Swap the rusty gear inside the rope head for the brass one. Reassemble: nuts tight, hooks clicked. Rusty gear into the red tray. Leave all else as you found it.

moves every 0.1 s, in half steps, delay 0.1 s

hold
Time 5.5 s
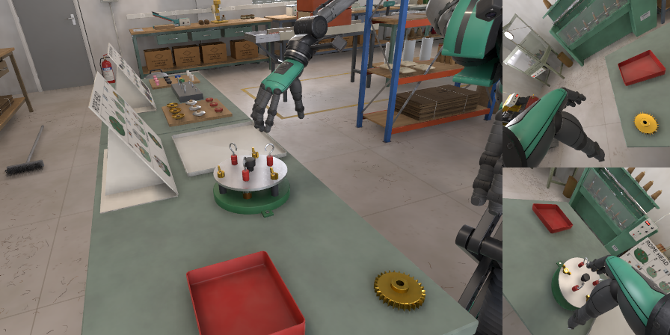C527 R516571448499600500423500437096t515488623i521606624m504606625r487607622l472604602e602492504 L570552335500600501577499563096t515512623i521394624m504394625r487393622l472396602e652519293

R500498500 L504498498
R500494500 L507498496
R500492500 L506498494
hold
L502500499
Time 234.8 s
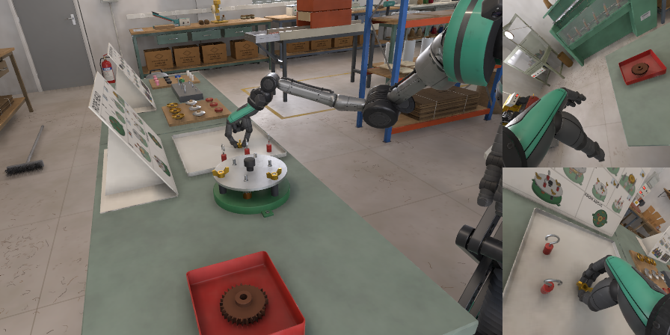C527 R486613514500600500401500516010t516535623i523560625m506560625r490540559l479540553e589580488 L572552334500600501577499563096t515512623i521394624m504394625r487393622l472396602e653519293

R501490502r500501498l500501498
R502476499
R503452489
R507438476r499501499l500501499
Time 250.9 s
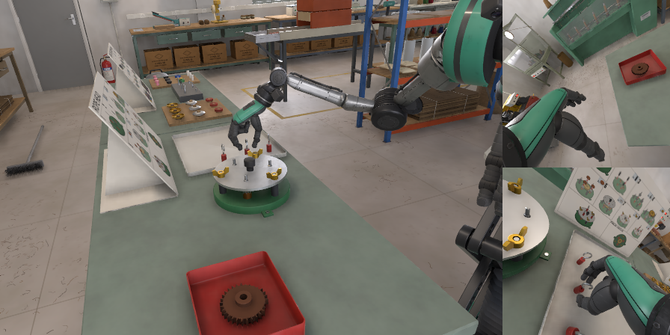C527 R492608496500600500400500490029t515525624i523569625m506569625r490540566l479539560e595582488 L571552334500600501577499563096t515512623i521394624m504394625r487393622l472396602e653519293

R502514499
R500510500
R500508500
R500504500
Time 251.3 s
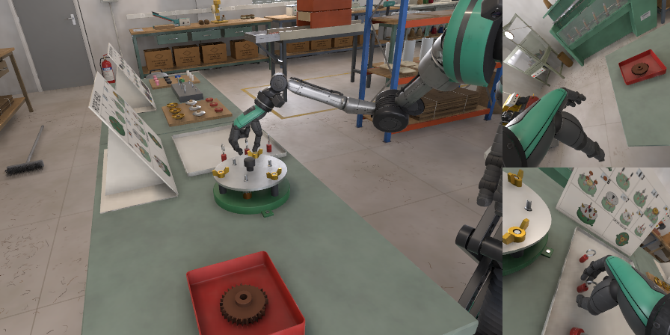C527 R492611496500600500400500490029t515525624i523569625m506569625r490540566l479539560e596583488 L572552334500600501577499563096t515512623i521394624m504394625r487393622l472396602e653519293

hold
hold
Rt500505500i500495500m500495500
Rt500511500i500489500m500489500
Rt500502500i500498500m500499500
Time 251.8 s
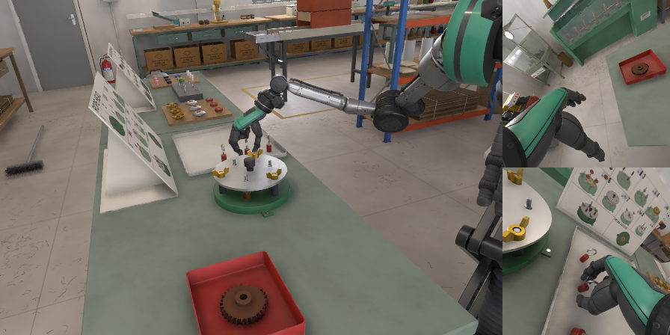C527 R492612496500600500400500490026t515526624i523568625m506568625r490540566l479539560e596583487 L571552334500600501577499563096t515512623i521394624m504394625r487393622l472396602e653519293

Rt501506499i500497499m500498499r500500498l500501499
Rt500503500i500496500m500496500r500500499l500501500
Rt500503500i500496500m500496500
Rt500503500i500496500m500496500r500500501l500500501
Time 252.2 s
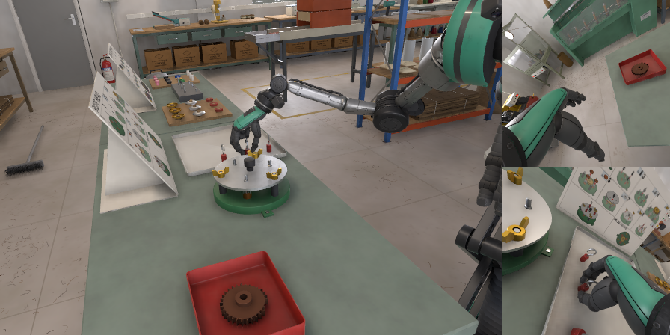C527 R492612496500600500400500490013t515534624i524561625m506562625r490540565l479539559e596583487 L571552334500600501577499563096t515512623i521394624m504394625r487393622l472396602e653519293

Rt500502499i500500499m500500499
Rt501507498i500498499m500498499r500500498l501500498
Rt501511497i499496499m500496498r500500497
Rt501510497i499496499r500500497l501500497
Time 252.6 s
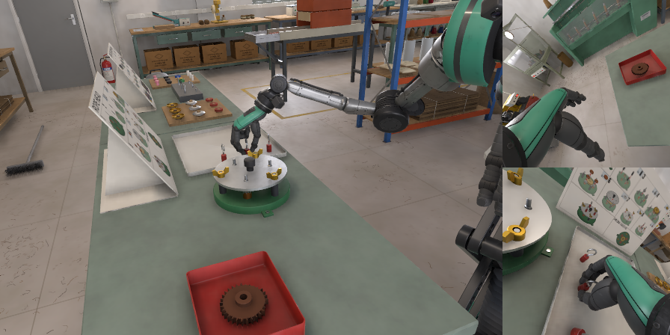C527 R492612496500600500400500490009t515535624i524559625m506560625r490540565l479539559e596583487 L571552334500600501577499563096t515512623i521394624m504394625r487393622l472396602e653519293

Ri499495498m500494498r500500497l501500497
Ri499494498r500500497
Rr500500497l500500498
Rt500509497i499495499r500500497l500500498
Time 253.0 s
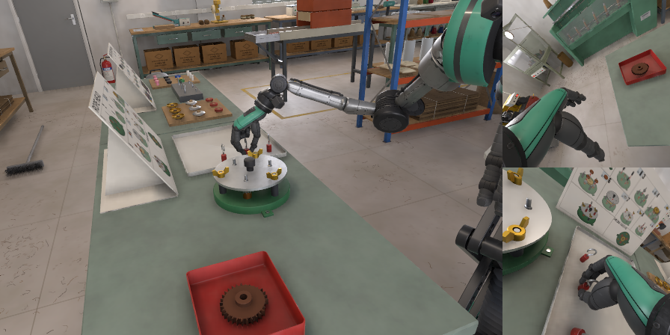C527 R492612496500600500400500490008t516536624i524558625m507559625r490540561l479540555e596583487 L571552334500600501577499563096t515512623i521394624m504394625r487393622l472396602e653519293

R500492500
R500480500r500501497l500501498
R501464493
R501448481500498500500
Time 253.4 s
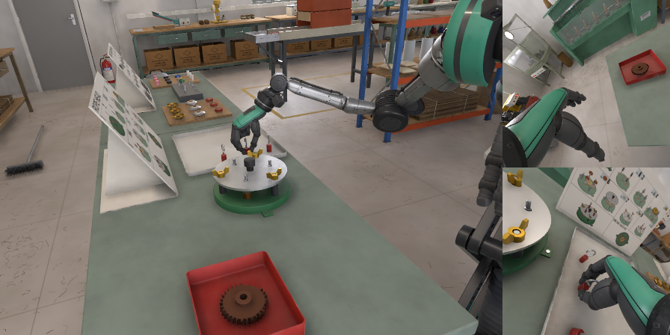C527 R492610496500600500400500490008t515536624i524558625m507559625r490540558l479540553e596583488 L571552334500600501577499563096t515512623i521394624m504394625r487393622l472396602e653519293

R500434459r499501499l500501499
R501428434
R502432412500498500500
R503444401r500502499l500501499
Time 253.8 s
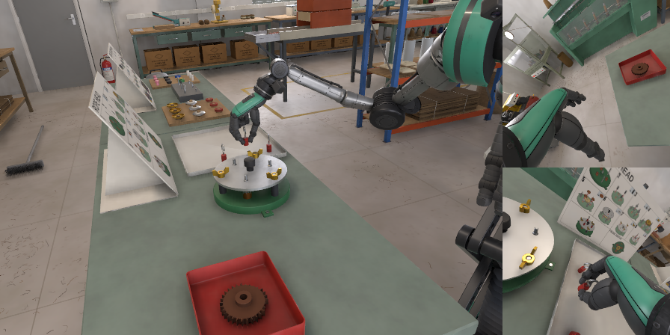C527 R492598488500600500401500489008t515536624i524558625m507559625r490541557l478541552e593581489 L571552334500600501577499563096t515512623i521394624m504394625r487393622l472396602e653519293

R502456394499498498500
R501464393
R502470390
R501476388500498500500
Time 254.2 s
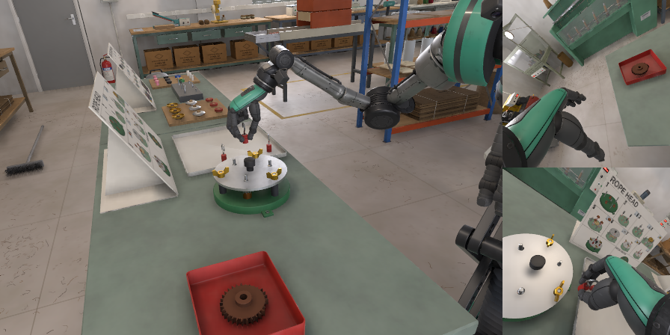C527 R493588467500600500401500488008t515536624i524558625m507559625r490543556l478542551e588580487 L571552334500600501577499563096t515512623i521394624m504394625r487393622l472396602e653519293

R503482387
R503484387
R503490392497498499500
R502498403497496499500
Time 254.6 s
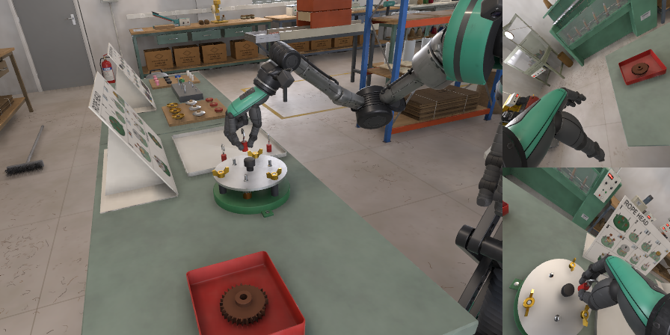C527 R493584441500600501401500488008t515536624i524558625m507559625r490543556l478542551e578578482 L571552334500600500577499563096t515512623i521394624m504394625r487393622l472396602e653519293

R499508430
R493516470
R492516498
R497512506
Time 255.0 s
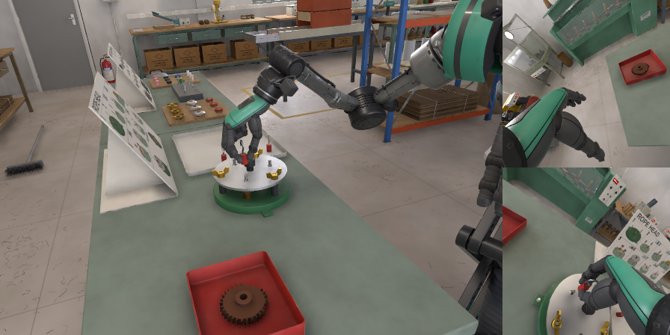C527 R492585429500600500401501486008t515536624i524558625m507559625r490543556l478542551e575577479 L571552334500600501577499563096t515512623i521394624m504394625r487393622l472396602e653519293

R497504504
hold
R500500500
hold
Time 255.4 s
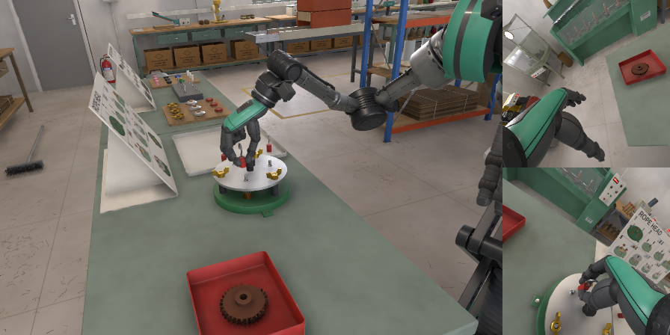C527 R492587430500600500401500486008t515536624i524558625m507559625r490543556l478542551e576578479 L571552334500600501577499563096t515512623i521394624m504394625r487393622l472396602e653519293

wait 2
R502502499
R504506498499500503500
R506508499
R506510499
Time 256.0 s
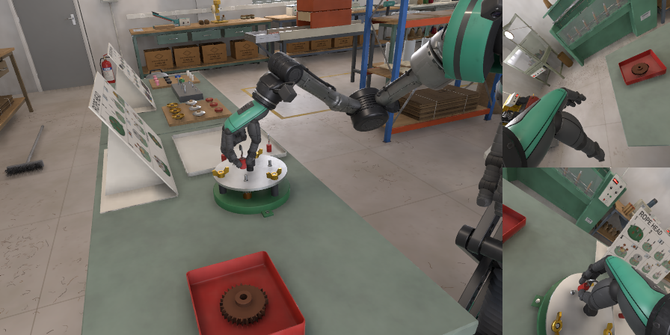C527 R492588430499600500401499486008t515536624i524558625m507559625r490543556l478542551e576578479 L571552334500600501577499563096t515512623i521394624m504394625r487393622l472396602e653519293

R504510500498500501500
R504510498
R504510498499500503500t502509497
R504508498499500503500
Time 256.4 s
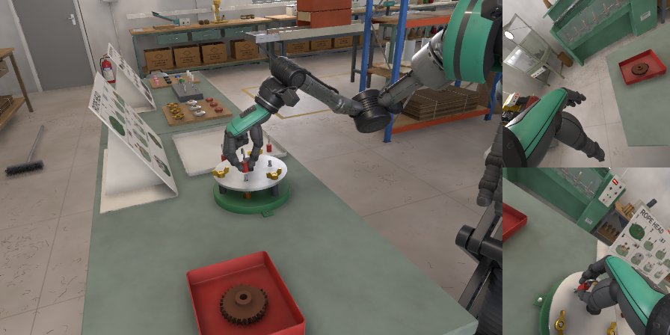C527 R493590430498600499401498486008t515536624i524558625m507559625r490543556l478542551e579580480 L571552334500600501577499563096t515512623i521394624m504394625r487393622l472396602e653519293

R503508501
hold
R500504500
R500504500
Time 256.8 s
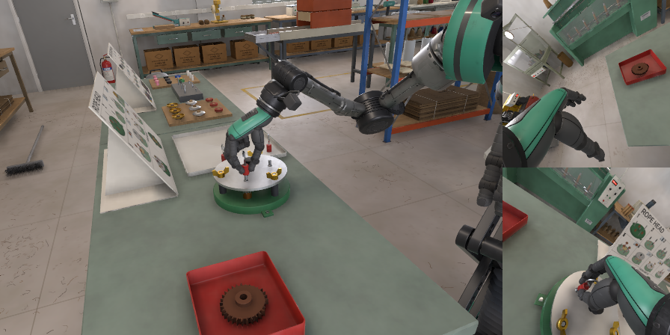C527 R493592430498600498401498486008t516536624i524558625m507559625r490543556l478542551e580581480 L571552334500600501577499563096t515512623i521394624m504394625r487393622l472396602e653519293

R500506500
R500506500
R502508499
R502510499
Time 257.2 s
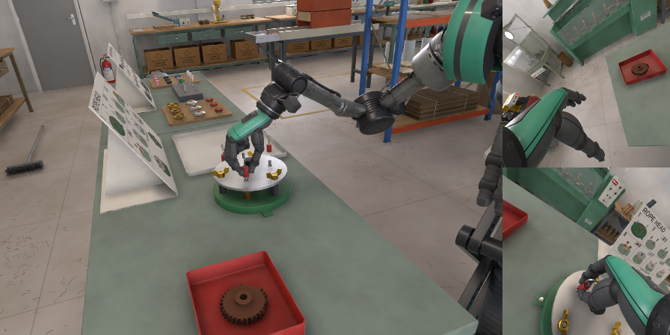C527 R493593430498600498401498486008t516536624i524558625m507559625r490543556l478542551e580581480 L571552334500600501577499563096t515512623i521394624m504394625r487393622l472396602e653519293

R500510500t500507498i499496499
R500508500t500503499i500499499m500498499
Rt500499500i500501500m500501500
Rt500499500
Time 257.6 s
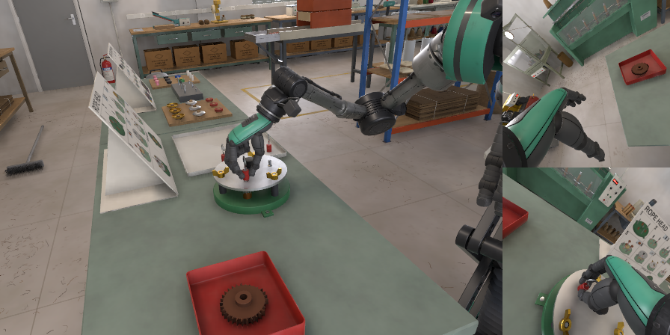C527 R493595430498600498401498486010t516535624i524559625m507560625r490543556l478542551e581582480 L571552334500600501577499563096t515512623i521394624m504394625r487393622l472396602e653519293

Rt500498500i500502500m500502500
Ri500502500m500502500
hold
Ri500502500r500500501l500500501
Rt500499500r500498504l501498503
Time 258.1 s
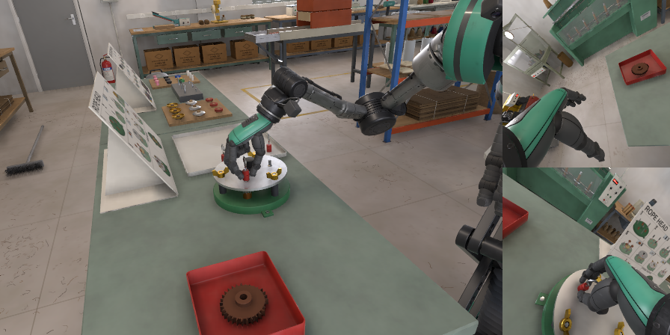C527 R493595430498600498401498486014t516533624i524561625m507562625r490543556l478542551e581582480 L571552334500600501577499563096t515512623i521394624m504394625r487393622l472396602e653519293

Rr500499503l501498506
Rt499498500r500498506l500499503
Rr500500504l501498503
Rr500500504l501498503
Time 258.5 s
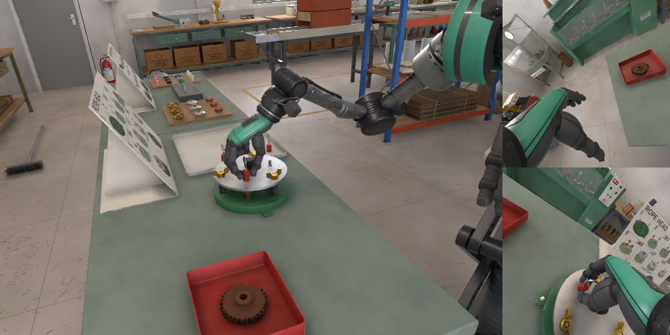C527 R493595430498600498401498486015t516532624i524563625m507562625r490541560l478540556e581582480 L571552334500600501577499563096t515512623i521394624m504394625r487393622l472396602e653519293

R500498500t500498500i500502500m500502500r500500502
R500486500r500500502
R500472500m500502500r500500502l500501501
R500474500r500500502
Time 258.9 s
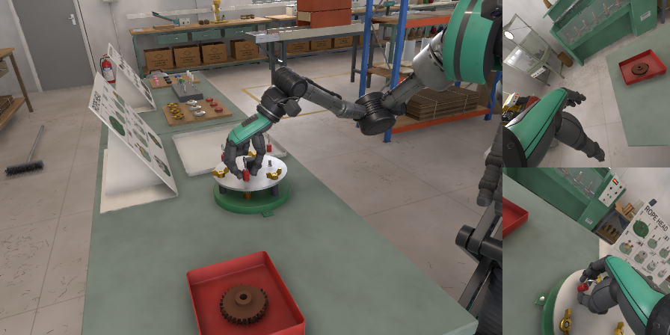C527 R493594430498600498401498486019t515530624i524564625m507564625r490541564l479538558e581582480 L571552334500600501577499563096t515512623i521394624m504394625r487393622l472396602e653519293

Rr500499501
hold
Rt500501500i500498500m500498500
Rt500504500i500495500m500495500
hold
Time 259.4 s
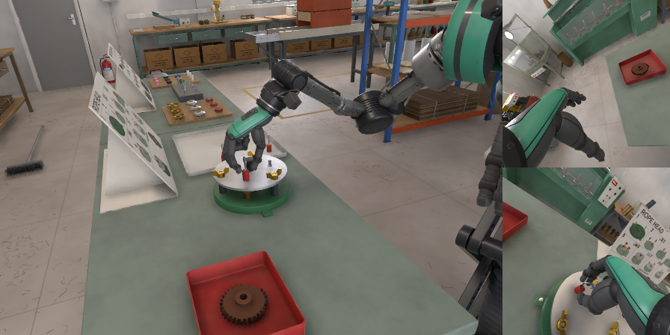C527 R493591430498600498401498486020t515530624i524564625m507564625r490540566l479539559e580581480 L571552334500600501577499563096t515512623i521394624m504394625r487393622l472396602e653519293

Ri500495500m500495500
Rt500503500i500496500m500496500
hold
Rt500503501
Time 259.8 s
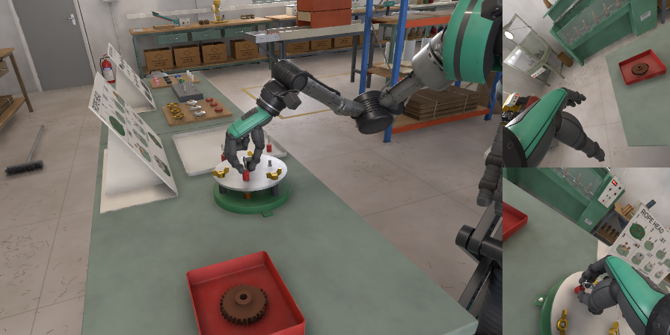C527 R493591430498600498401498486010t515534624i524558625m507558625r490540566l479539559e580581480 L571552334500600501577499563096t515512623i521394624m504394625r487393622l472396602e653519293

Rt500501500i499499500
Rt500504498i499497499m499496498r500500498l500500499
R501506502t500501500i500499500m500499500r500501500l500500501
R501512502t500499501m500499500l500500501
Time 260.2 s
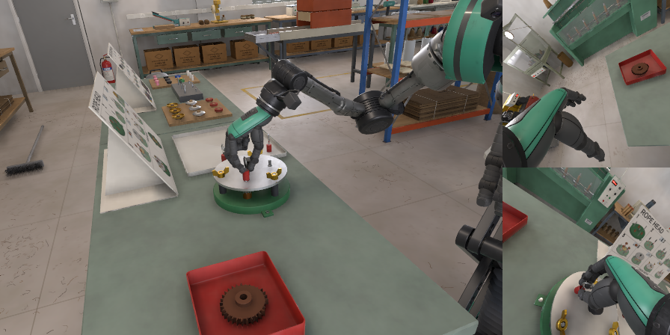C527 R493591430498600498401497486003t515538623i523555625m506557625r490540565l479539559e580581480 L571552334500600501577499563096t515512623i521394624m504394625r487393622l472396602e653519293

R502516499t500502500i500499500m500498499l501500500
R502520499t500505498i499497499m500496498r500500497l500500497
R502522499m500497499
R500526500l500500497
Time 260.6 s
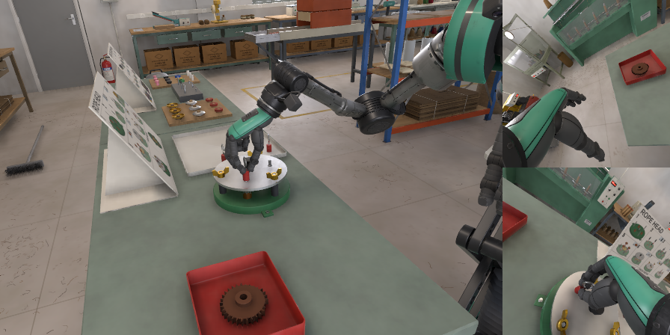C527 R493592430496600498401496486004t515537624i523555625m506557625r490541564l479539558e581581480 L572551334500600501577499563096t515512623i521394624m504394625r487393622l472396602e653519293

Ri500498499r500500497l501501498
Rl501501498
Rl500501498
Rr500501498
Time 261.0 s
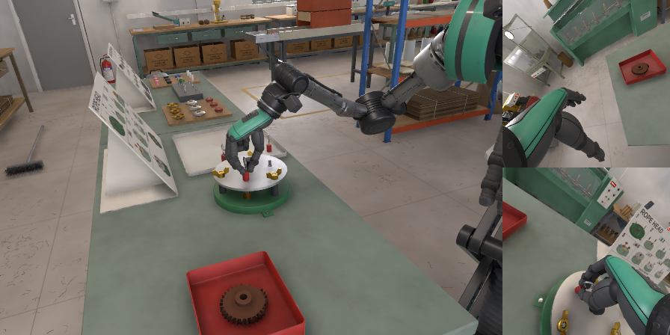C527 R493592430496600498401496486004t515537623i524555625m506557625r490541561l479540555e581581480 L572552334500600501577499563096t515512623i521394624m504394625r487393622l472396602e653519293

R502522499t500504499r500501499
R502514499t500502500i500499500m500499500e501496506
R502504499t500499500i500501500m500501500r500499501l500500501
R502496499t500498500i500501500m500501500
R502490499t500497500i500502500m500502500
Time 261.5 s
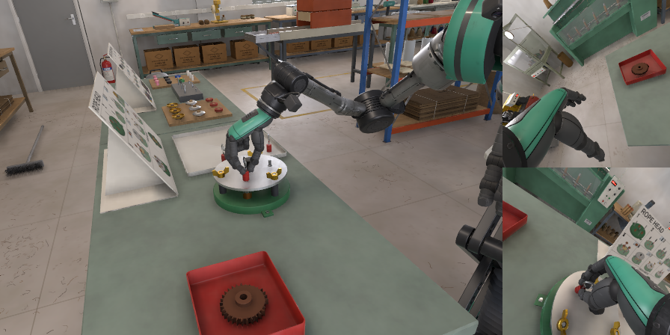C527 R493592430497600498401497486005t515537624i524556625m506558625r490541560l478541554e580580480 L572552334500600501577499563096t515512623i521394624m504394625r487393622l472396602e653519293

R502480499t500497500i500503500m500503500
R500466500t500495500i500506500m500506500r500500501
R500448500t500493501i500509501m500508500r500500502l501499502
R500438504t500498501i500503501m500502500r500500503l501498503
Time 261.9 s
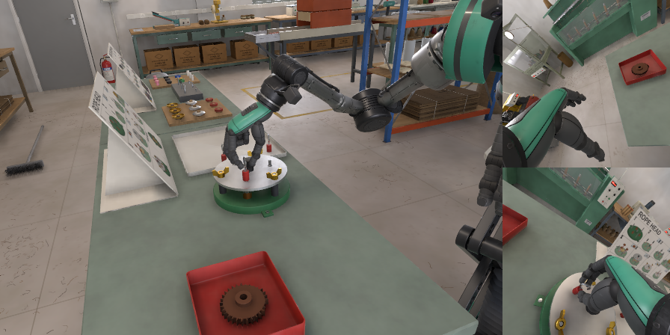C527 R493587430498600498401497486015t515532624i524561625m506563625r490540561l478540555e578579480 L572552334500600501577499563096t515512623i521394624m504394625r487393622l472396602e653519293

R508446532t500495501i500505500m500504500r499500503
R516466564t500496500i500504500l500500502
R523486585501500497500r500500502
R525500593l500500501
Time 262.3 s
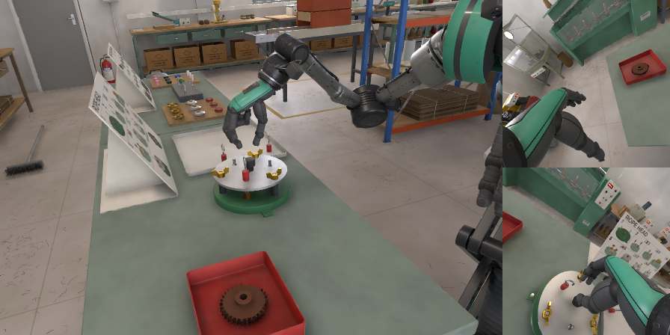C527 R496578440498600498401498486027t515526624i524568626m507568625r490540565l479539558e579578483 L571552334500600501577499563096t515512623i521394624m504394625r487393622l472396602e653519293

R524510591502498499500l500500501
R524514591
R524516590502500499500
R524518591
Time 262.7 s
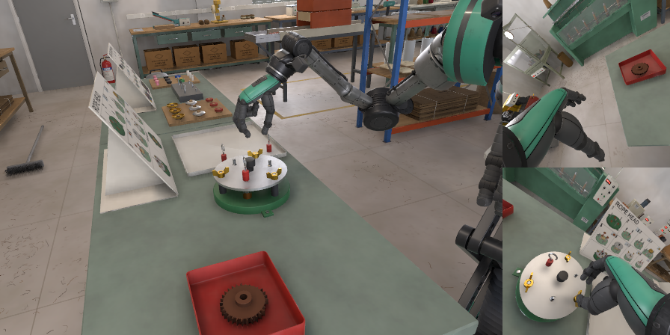C527 R500580457498600499401498485028t515526624i524568626m507568625r490540566l479539559e587581486 L571552334500600501577499563096t515512623i521394624m504394625r487393622l472396602e653519293

R524520591
R524520591
R524522590502500499500
R523522588
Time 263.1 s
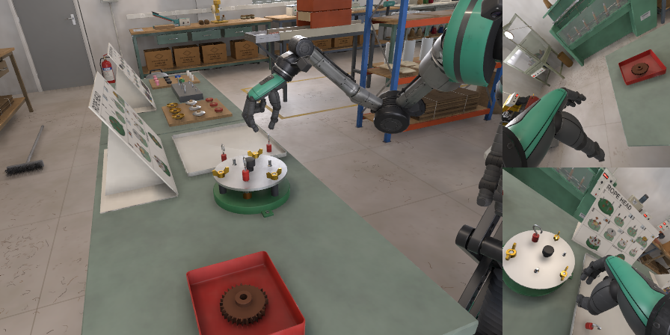C527 R505584476499600499401498485028t515525624i524568626m507568625r490540566l479539559e597584487 L571552334500600501577499563096t515512623i521394624m504394625r487393622l472396602e653519293

R524524590
R523524588502500499500
R521526580
R518526567504500498500
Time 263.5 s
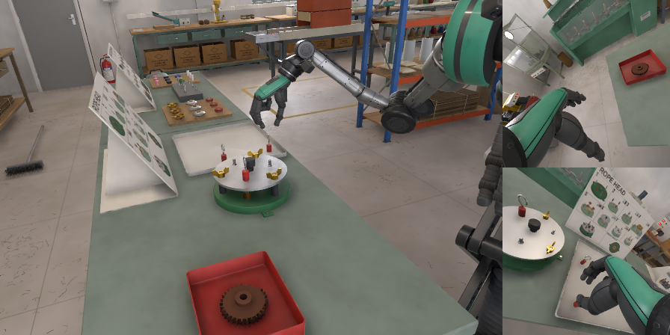C527 R511590495499600499401499485028t515525624i524568626m507568625r490540566l479539559e604585489 L572552334500600501577499563096t515512623i521394624m504394625r487393622l472396602e653519293

R508526544
R498522522
R493518508500500500500
R493512504
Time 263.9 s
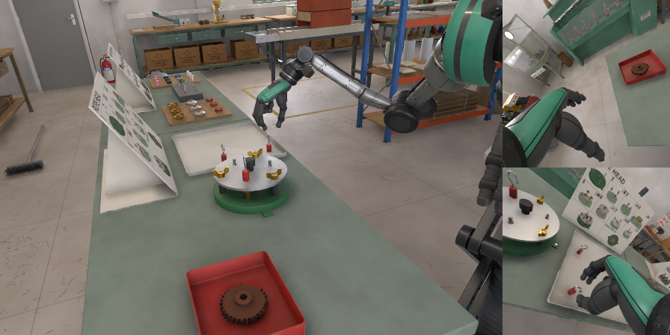C527 R511594502500600500401500485028t515525624i524568626m507568625r490540566l479539559e606585489 L571552334500600501577499563096t515512623i521394624m504394625r487393622l472396602e653519293

R496506500
hold
R500500500
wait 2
R496506502
